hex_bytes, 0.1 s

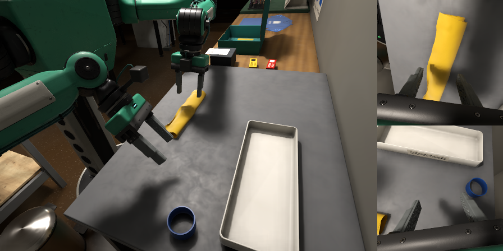R -88 315 305, 59 78 -22, -8 -21 -97, 74. L -33 347 585, -13 98 -17, 92 6 -38, 62. Camera 417, -6 65 76, 100 10 0

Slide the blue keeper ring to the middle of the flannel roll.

7FC8BA85C78184492448D800800800800800800700
